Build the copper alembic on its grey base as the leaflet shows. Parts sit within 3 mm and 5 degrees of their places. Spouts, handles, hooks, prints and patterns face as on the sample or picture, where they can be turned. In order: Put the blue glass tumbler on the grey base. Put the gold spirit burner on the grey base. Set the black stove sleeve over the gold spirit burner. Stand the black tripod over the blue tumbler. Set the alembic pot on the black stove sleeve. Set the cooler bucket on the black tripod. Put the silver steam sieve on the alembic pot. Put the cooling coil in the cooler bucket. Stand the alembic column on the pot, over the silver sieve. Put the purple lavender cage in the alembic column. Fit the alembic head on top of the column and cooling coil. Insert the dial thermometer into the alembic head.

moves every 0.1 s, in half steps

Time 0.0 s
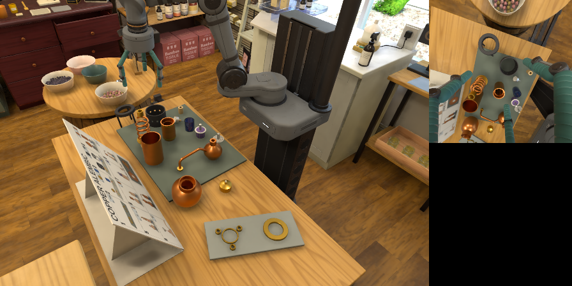C542 R436643497494600506492494600128e499570500

hold
B500505500
B500517500
B500532500
B500545500
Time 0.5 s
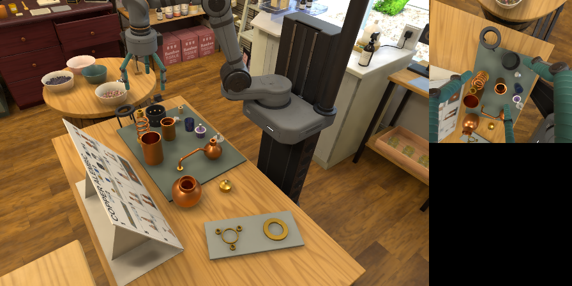C542 R441644490494600505492494600128e503570495

B500553500
B500555500
B501552500
B501542500
B500528500
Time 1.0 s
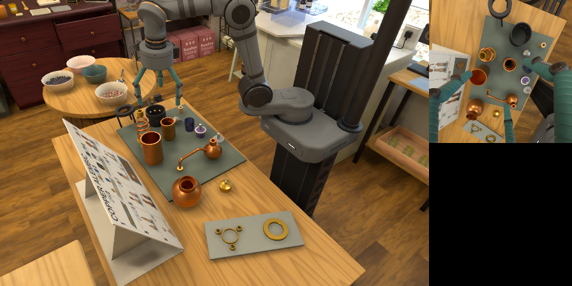C542 R456643467493600506492494599128e518570472

B499512500
hold
hold
hold
hold
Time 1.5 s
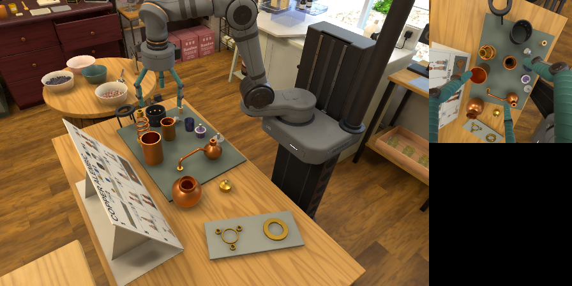C542 R457644467494600506492494600128e520570470

hold
hold
hold
hold
hold
R508510508500496500460
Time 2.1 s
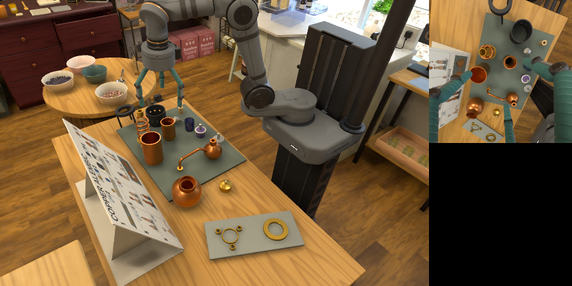C542 R457643467494600506492494600128e520570470

R519520518501490502460
R527528526503482503460
R530532529503474503460
R528532530505470503460
R528532530505468505460
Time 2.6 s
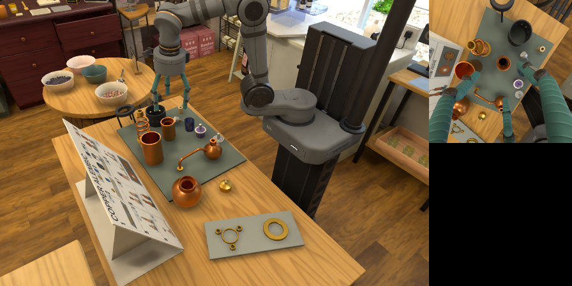C542 R464651473490599507474491596095e529568473

R527530526505466505465
R527528526507466502500
R523528525507466502500
R523528525507466504500
R525528524507466504500
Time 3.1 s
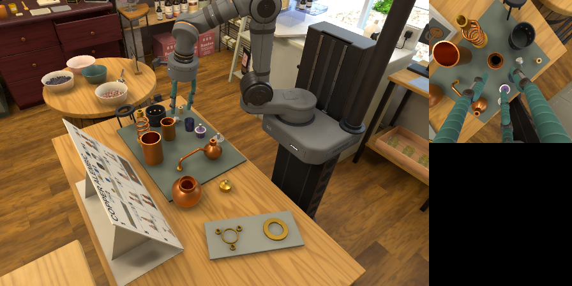C542 R471659480484598508445484582060e538567477

R525526524509468504500
R521528524509468502500
R521530524509466502500
R523530523509466502500
R523532523509468504500
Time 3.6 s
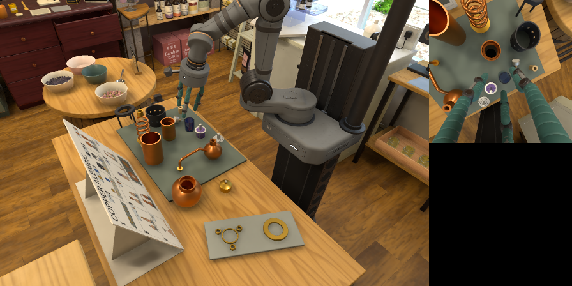C542 R477667486478597510423476559060e545567480

R519534524509470504500e510500524
R514534523509474502500e499500544
R509530518506482500500e487498559
R505526511504488501500e479498555
R503518505e484500533
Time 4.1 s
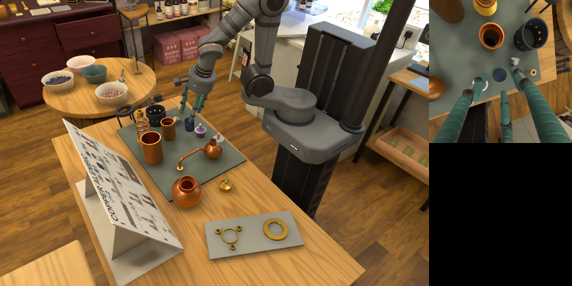C542 R480676492473596512413471539060e544567491

hold
hold
hold
hold
R498512499499498498500e485500504
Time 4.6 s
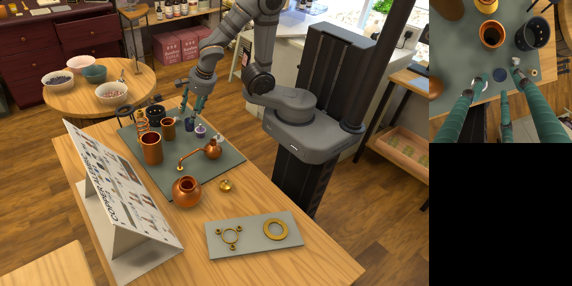C542 R480676492473596512413471539060e543567493

R495526497e469502508
R492536502e458504507
R491538504e457506503
R492532502e465506501
R494524502e475504500
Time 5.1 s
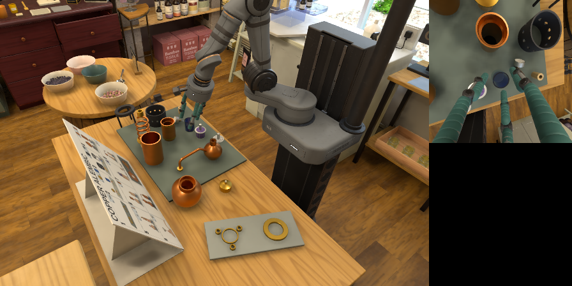C542 R478685492474596512412472538060e533568494

R498512501e487502499
Re498500501
hold
hold
hold
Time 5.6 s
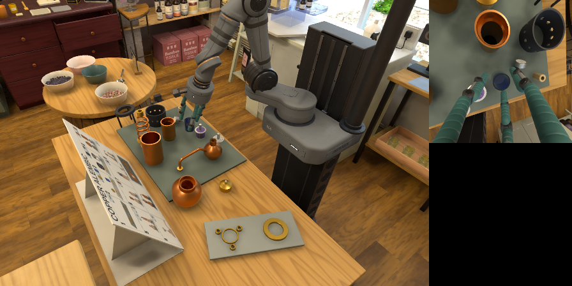C542 R478687492474596511412472538060e531569494

R500500500498500501460
R500500500498500501460
R501500502500500500460
R500500500500500500460
R500500500500500500460
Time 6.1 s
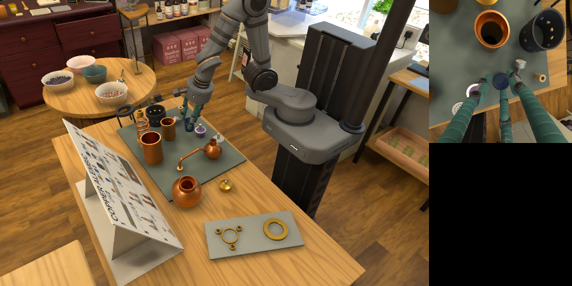C542 R478687492474596511412472538042e531569494

R500500500500500500490
R500500500500500500490
R500500500500500500490
hold
hold
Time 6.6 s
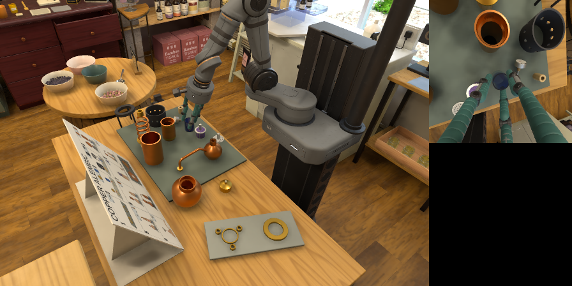C542 R478686492474596511412472538040e531569494

R500490500
R500472500
R501448496500498500500e543494524
R504422484500496500500e558494530
R512412468499490498500
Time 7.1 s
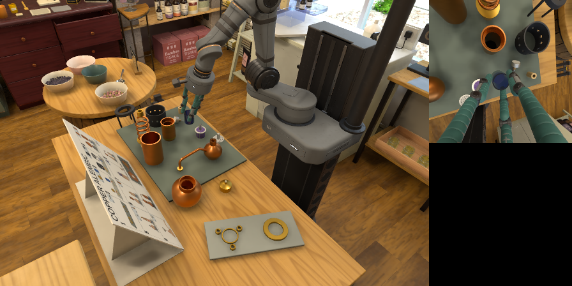C542 R479673490473596511411471536040e541567498

R517414446499484496500
R521430424499480496500
R528450408501476496500
R531472399501472496500e489500490
R532488392499470496500
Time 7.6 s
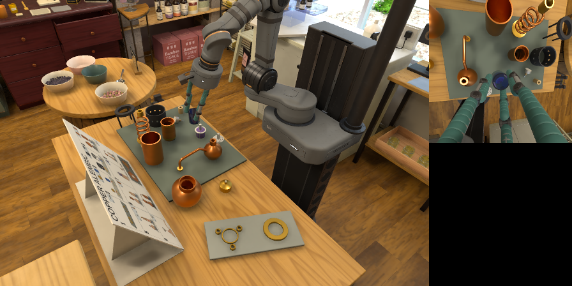C542 R486659468474596506405474516040e548567499

R532502392499470496500
R531512391499470496500
R533516390499470496500
R534516392498470499500
R534518394498470499500
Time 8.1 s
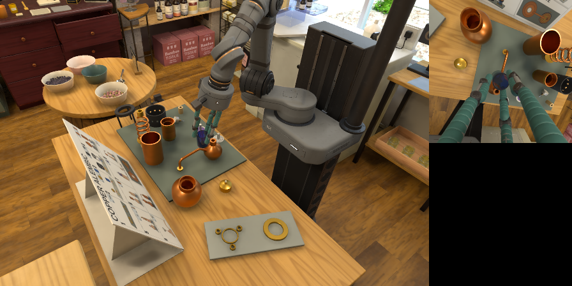C542 R494662438476597498404476490040e541567487

R532518394498470499500
R532518394498470499500
R533516396496470501500
R533516396496470501500
R532516394496470501500
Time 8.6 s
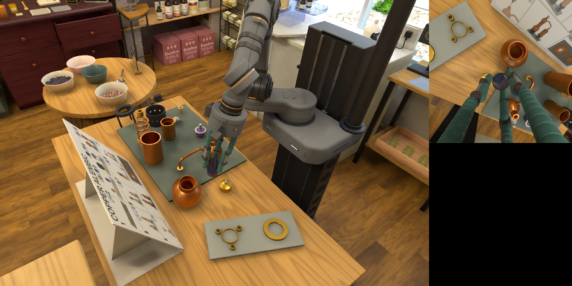C542 R503667410477597491410476464040e536568469

R532518392498470501500
R532520394499472502500
R531522397497472503500
R531524397495472503500e502526429
R530532401495472503500
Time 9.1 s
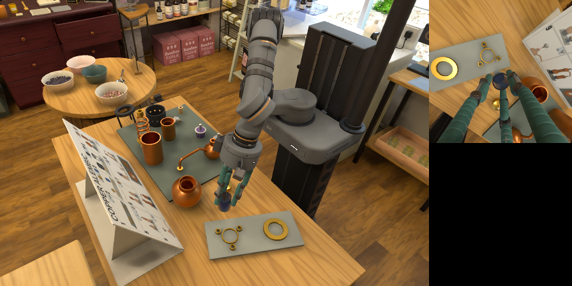C542 R511673381479596484423474441040e535573446

R526538410497474503500
R521540430497480503500
R512538460497488503500
R504526484
R499510498
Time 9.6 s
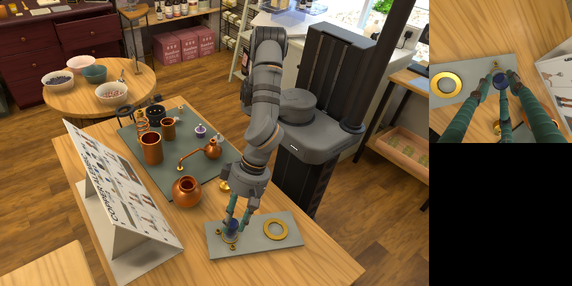C542 R516682368479596480432471433040e536579432

R498502501
hold
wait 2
R499504498
R499508496501500498500
R499510496
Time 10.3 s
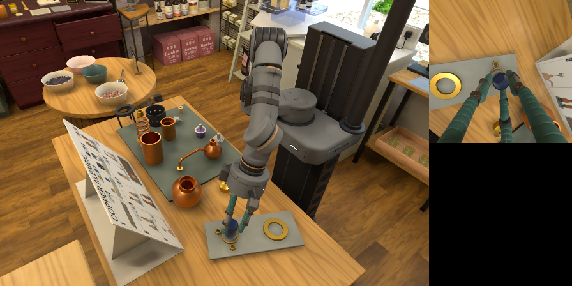C542 R515683368480596480432472432040e536580431

R498510499
R498510499
R500512500
hold
hold
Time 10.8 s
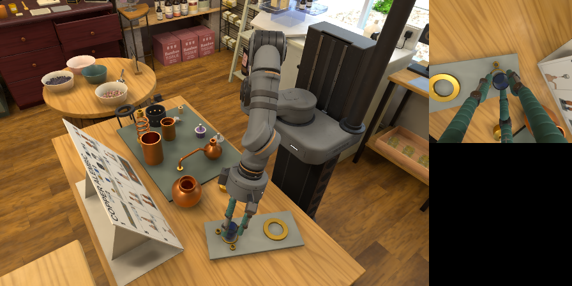C542 R515686368480596480432472433040e536581430

hold
hold
hold
R500500500500500500519
hold
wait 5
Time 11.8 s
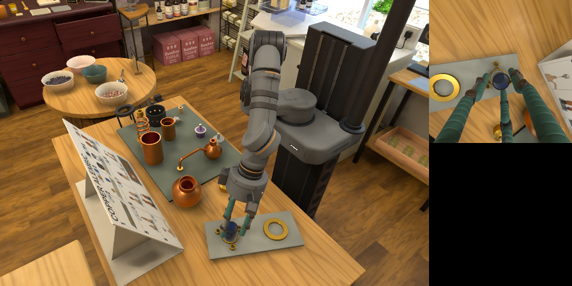C542 R515686368480596480432472432058e536581430

hold
hold
hold
R501492502
R505476505
R508462514502494499500
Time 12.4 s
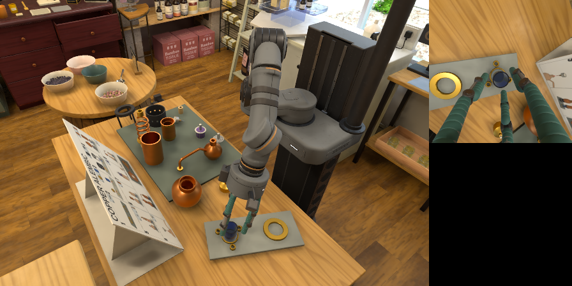C542 R516682368480596480432472432059e536580431

R509454527504486501500
R504462538508478500500
R501478545510472499500
R498492548513466501500
R496498549513464501500
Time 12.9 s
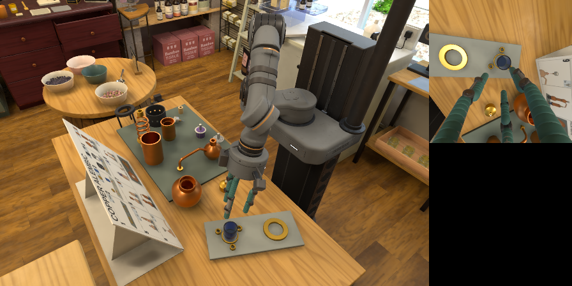C542 R517676380484597484452478415059e536575441

R496500549512466499500
R496500547512466499500
R494502547512464499500
R494504547512464497500
R496504547510466497500
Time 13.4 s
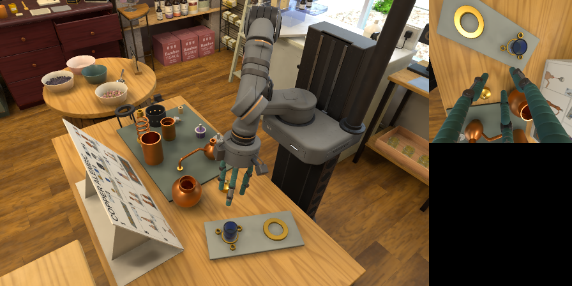C542 R515676392490599489482488402059e534573449

R496504547510466497500
R496506547510464497500
R494508547509464496500
R496508547509464496500
R496508547509464496500
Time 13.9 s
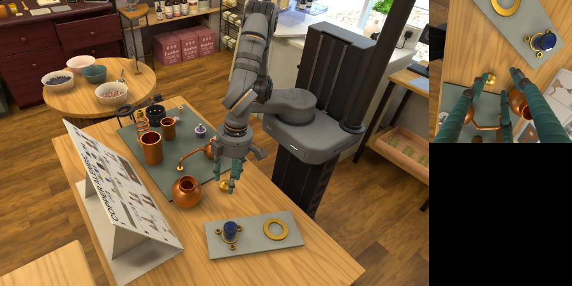C542 R514678405495600495516496401059e533571455

R495512545509466496500
R495516543507468496500
R496518534505472497500
R498520523503482497500
R499518513501490498500
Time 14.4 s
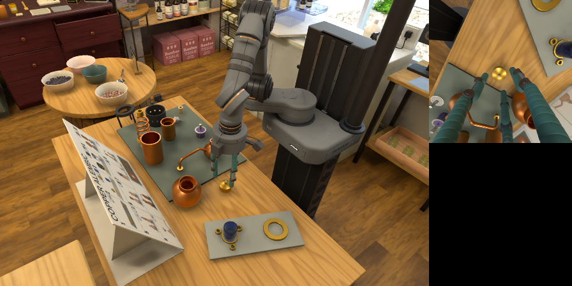C542 R513682414499600499539500408059e531572458

R500510506502496499500
hold
hold
hold
hold
R498512501
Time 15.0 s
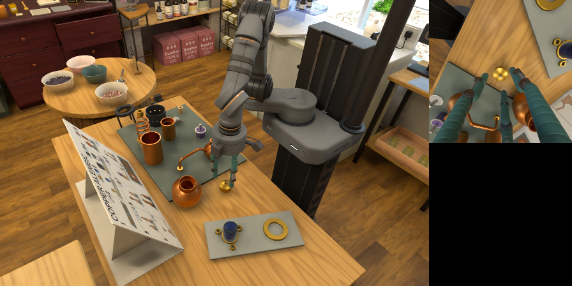C542 R513683415499600500540500408059e531572457

R498526501
R500538500
R500540500
R500534500
R500524500
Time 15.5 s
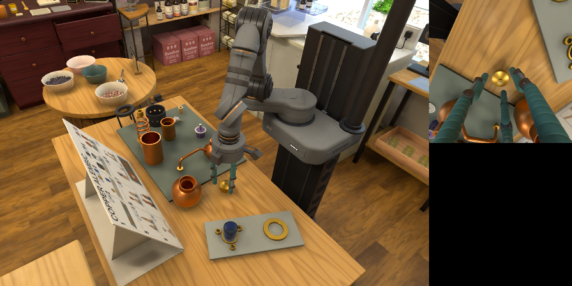C542 R513692415499600500540500408059e528575452

R500512500
hold
hold
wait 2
R500500500500500500460
R500500500500500500460
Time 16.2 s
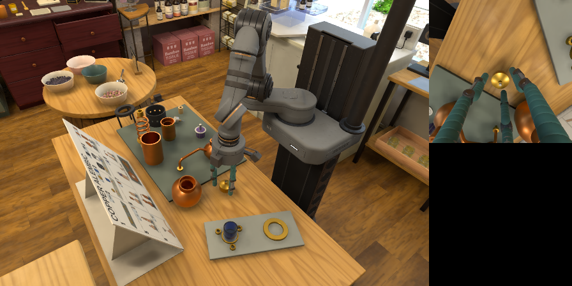C542 R513693415499600500540500408057e528575451

R500500500500500500460
R500500500500500500460
R500500500500500500460
R500500500500500500460
R500500500500500500460
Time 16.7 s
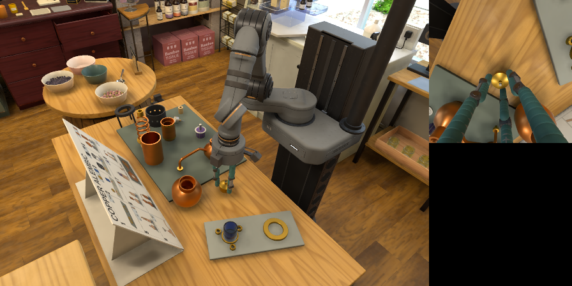C542 R513693415499600500540500408041e528575451

R500500500500500500490
R500500500500500500490
R500500500500500500490
R502492499
R503476497
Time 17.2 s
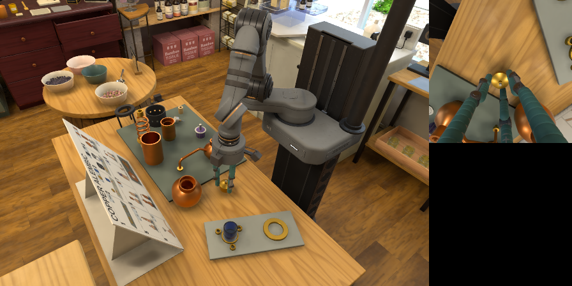C542 R513692415499600500540500408041e528575451

R516466481500494500500
R536464457500484500500
R554470438500476500500
R564478428500474500500
R567484425500472500500
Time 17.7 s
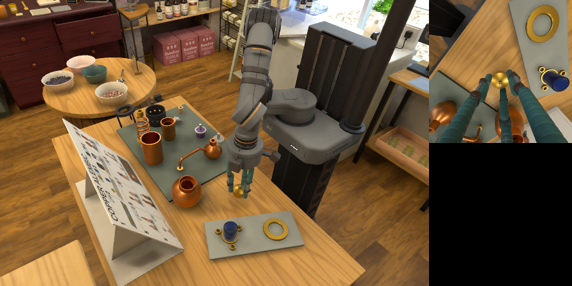C542 R525684401499600500555500417041e534573447

R567490425499472498500
R569494422499472498500
R569496422499472498500
R565500425498472501500
R561506432498474501500e529524445
